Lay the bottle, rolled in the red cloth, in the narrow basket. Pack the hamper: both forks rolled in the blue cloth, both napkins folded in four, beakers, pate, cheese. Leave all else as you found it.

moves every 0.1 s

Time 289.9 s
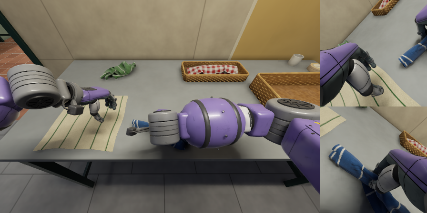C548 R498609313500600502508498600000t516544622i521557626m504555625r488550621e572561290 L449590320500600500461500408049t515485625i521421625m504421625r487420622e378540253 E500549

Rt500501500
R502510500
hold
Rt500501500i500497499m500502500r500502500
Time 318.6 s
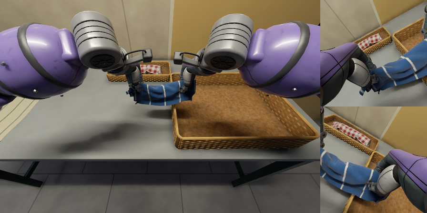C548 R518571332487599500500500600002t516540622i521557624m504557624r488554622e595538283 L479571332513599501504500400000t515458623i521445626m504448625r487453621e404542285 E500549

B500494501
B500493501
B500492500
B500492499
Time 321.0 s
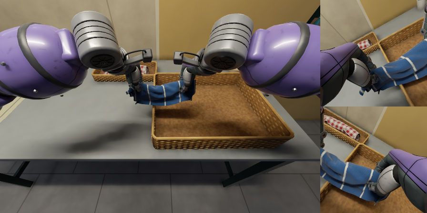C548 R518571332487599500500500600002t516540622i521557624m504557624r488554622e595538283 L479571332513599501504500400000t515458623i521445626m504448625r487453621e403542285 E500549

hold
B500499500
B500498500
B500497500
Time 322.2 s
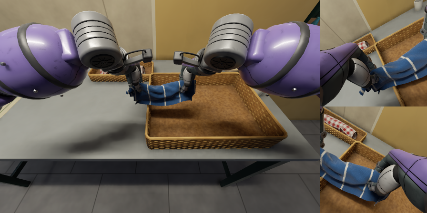C548 R518571332487599500500500600002t516540622i521557624m504557624r488554622e595538283 L479571332513599501504500400000t515458623i521445626m504448625r487453621e404542285 E500549

B500490500
B500489500
B500489500
B500489500
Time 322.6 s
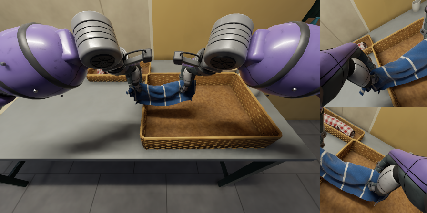C548 R518571332487599500500500600002t516540622i521557624m504557624r488554622e596538283 L480571332513599501504500400000t515458623i521445626m504448625r487453621e404542285 E500549

B500490500
B500490501
B500490500
B500490500
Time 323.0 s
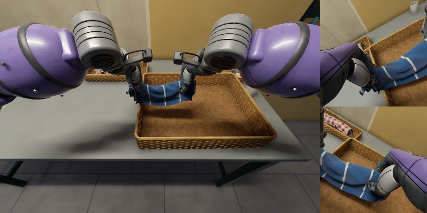C548 R518571332487599500500500600002t516540622i521557624m504557624r488554622e595538283 L480571332513599501504500400000t515458623i521445626m504448625r487453621e404542285 E500549

B500490500
B500491500
B500492500
B500492500
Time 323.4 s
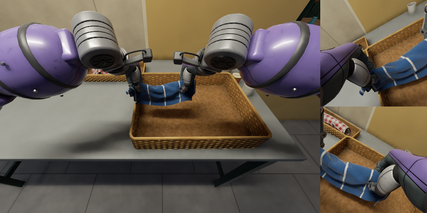C548 R518572332487599500500500600002t516540622i521557624m504557624r488554622e595538283 L479571332513599501504500400000t515458623i521445626m504448625r487453621e403542285 E500549

B500493500
B500494500
B500495500
B500496500
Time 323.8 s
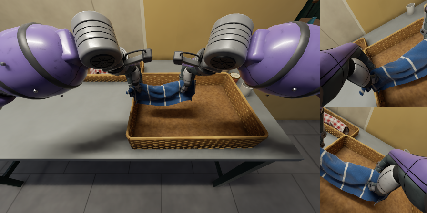C548 R518571332487599500500500600002t516540622i521557624m504557624r488554622e595538283 L479571332513599501504500400000t515458623i521445626m504448625r487453621e403542285 E500549

B500497500
hold
hold
B500499500
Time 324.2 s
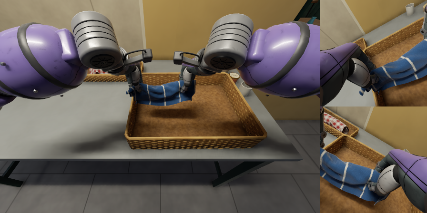C548 R518572332487599500500500600002t516540622i521557624m504557624r488554622e595538283 L479571332513599501504500400000t515458623i521445626m504448625r487453621e403542285 E500549

B500498500
B500496500
B500495500
B500494500
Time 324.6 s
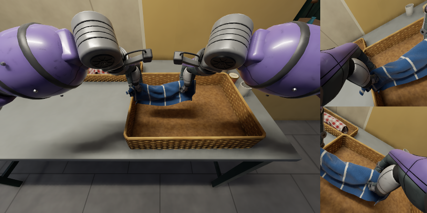C548 R518571332487599500500500600002t516540622i521557624m504557624r488554622e595538283 L479571332513599501504500400000t515458623i521445626m504448625r487453621e403542285 E500549

B500493500
B500492500
B500491500
B500491500
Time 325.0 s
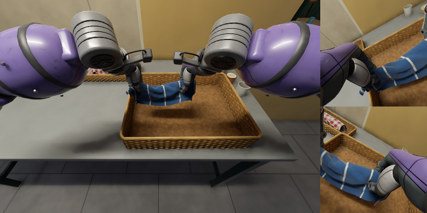C548 R518571332487599500500500600002t516540622i521557624m504557624r488554622e596538283 L479571332513599501504500400000t515458623i521445626m504448625r487453621e404542285 E500549

B500490500
B500490500
B500490500
B500490500
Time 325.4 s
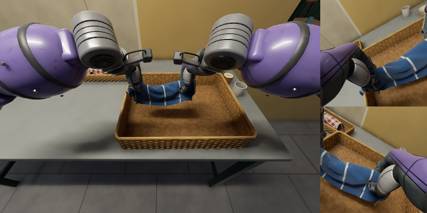C548 R518572332487599500500500600002t516540622i521557624m504557624r488554622e595538283 L479571332513599501504500400000t515458623i521445626m504448625r487453621e403542285 E500549

B500489500
B500490500
B500491500
B500492500
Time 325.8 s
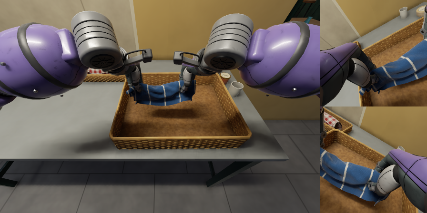C548 R518572332487599500500500600002t516540622i521557624m504557624r488554622e595538283 L479571332513599501504500400000t515458623i521445626m504448625r487453621e403542285 E500549

B500493500
B500493500
B500494500
B500496500
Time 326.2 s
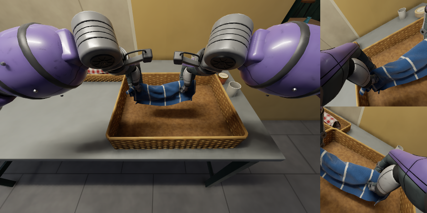C548 R518571332487599500500500600002t516540622i521557624m504557624r488554622e595538283 L479571332513599501504500400000t515458623i521445626m504448625r487453621e404542285 E500549

B500498500
hold
hold
hold
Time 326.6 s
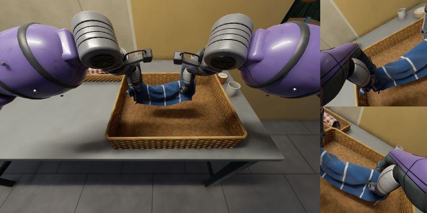C548 R518572332487599500500500600002t516540622i521557624m504557624r488554622e595538283 L479571332513599501504500400000t515458623i521445626m504448625r487453621e404542285 E500549

R500511503 L500512503
R500522505 L500523506
R500528506 L500529507
R500527507 L500528507
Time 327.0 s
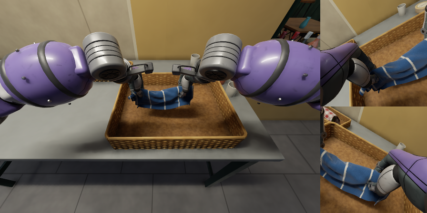C548 R518581334487599500500500600002t516540622i521557624m504557624r488554622e595542283 L480580334513599501504500400000t515458623i521445626m504448625r487453621e404546284 E500549

R500525505 L500526506
R500524503 L500525504
R500523501 L500525501
R500522499e501507497 L500522499e499507496
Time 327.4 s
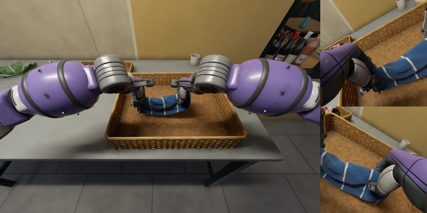C548 R518591336487599500500500600002t516540622i521557624m504557624r488554622e594548282 L480591336513599501504500400000t515458623i521445626m504448625r487453621e404552282 E500549

R500519497 L500518496
R500517494 L500517494
R500514492 L500515492
R500511491 L500511491
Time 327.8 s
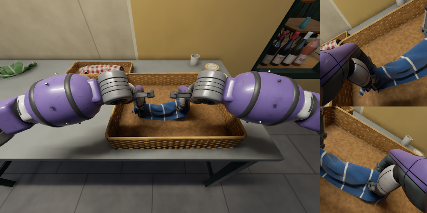C548 R518598333487599500500500600002t516540622i521557624m504557624r488554622e595551280 L479598333513599501504500400000t515458623i521445626m504448625r487453621e403555281 E500549

R500509489 L500509490
R500508488 L500509489
R500508488 L500508488
R500507489 L500507488
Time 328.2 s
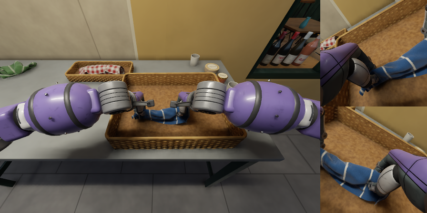C548 R518601329487599500500500600002t516540622i521557624m504557624r488554622e596553278 L480601329513599501504500400000t515458623i521445626m504448625r487453621e402557279 E500549

R500507488 L500507488
R500506488 L500506489
R500505489 L500505489
R500505489 L500505488
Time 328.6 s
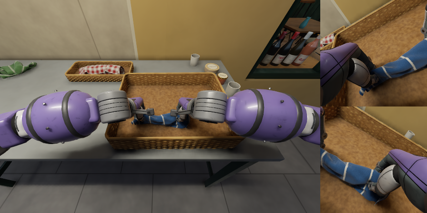C548 R518604323487599500500500600002t516540622i521557624m504557624r488554622e597555277 L480604323513599501504500400000t515458623i521445626m504448625r487453621e401559277 E500549

R500505489 L500505489e497500498
R500505490e501500499 L500504490
R500505491 L500504492
R499504492 L500505492
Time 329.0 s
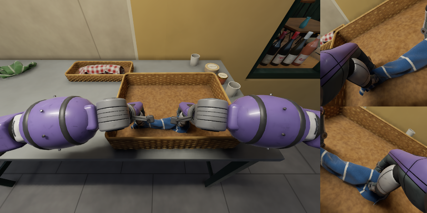C548 R518606319487599501500500600002t516540622i521557624m504557624r488554622e598555276 L480606319513599501504501400000t515458623i521445626m504448625r487453621e400559276 E500549

R500505493t500501500i500498500 L500506493
R500506494t500502500 L500507494
Rt500503499i500497499
Rt500506498i500495498 L500504497
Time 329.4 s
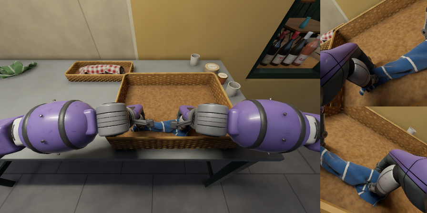C548 R518608317487599500500500600004t516538623i521557625m504558625r488554622e598557275 L479607317513599501504501400000t515458623i521445626m504447625r487453621e400560275 E500549

Rt500507498m500497499r500499499
Rt500508497 L500503499
Rt500509497i499494498
Rt501510497
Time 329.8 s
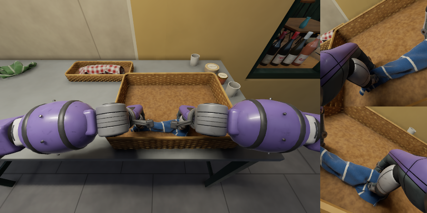C548 R518608317487599500500500600004t516539623i521557625m504558625r488554622e598557275 L479607317513599501504501400000t515458623i521445626m504447625r487453621e400560275 E500549

Rt501511496i499493498m501496499
R500501500t500509497i500495498m501497499r499500500 Lt503482492i499514494m500506497r500498500
R500502500t500500499i500501500m500502500r500506500 Lt501494497i500505497m500498499r500491501
Rt499490501i500508501m500507500r500509500 Lt500509501i500494499m500490500r500484501
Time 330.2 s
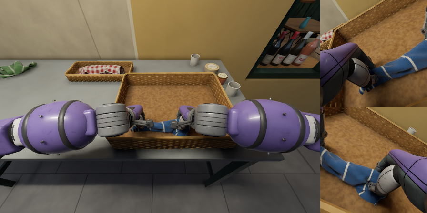C548 R518608317487599500500500600005t516539623i521559625m504560625r487558622e598557275 L479607317513599501504501400000t515458622i521444625m504446625r487447622e400560275 E500549

Rt499487502i500509501m500509500r501509500 Lt500514502i500491500m500488501r500488500
Rt499487502i500508501r500508500 Lt500516502i500490500m500489501r500491499
Rt500494501i500504500 Lt500508501i500495500m500495500r500495500
Ri500501500 Lt500502500m500499500
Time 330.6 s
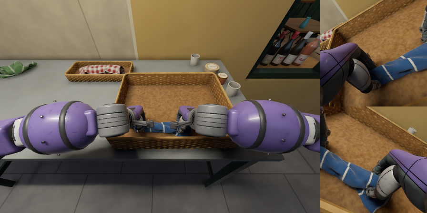C548 R518608317487599500500500600027t515526625i521568626m504568625r488567622e598557275 L479608317513599501504500400023t515473624i521434625m504434625r487435622e400561275 E500549

hold
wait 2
R500501500
hold
Rt500496500i500505500m500505500r500505500 Lt500506500i500494500m500494500r500494500
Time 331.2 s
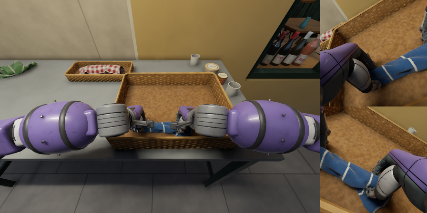C548 R518608317487599500500500600027t515526625i521568626m504568625r488568622e598557274 L479608317513599501504500400023t515472624i521434625m504434625r487434622e400561275 E500549

Rt500491500i500510500m500510500r500510500 Lt500511500i500489500m500489500r500489500
Rt500491500r500509500
hold
Rm500501500
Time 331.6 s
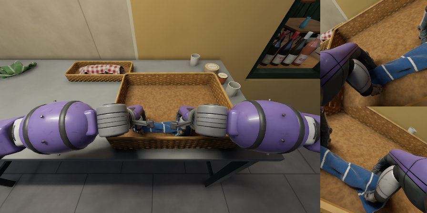C548 R518608317487599500500500600046t515517625i521577626m504577625r487577622e598557274 L479608317513599501504500400044t515482624i521424625m504423625r487424622e400561275 E500549

hold
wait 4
R500498500t500495500i500505500m500505500r500505500 L500498500t500506500i500495500m500495500r500494500
R500495500t500494500i500506500m500506500r500506500 L500495500i500494500m500494500
R500493500 L500494500
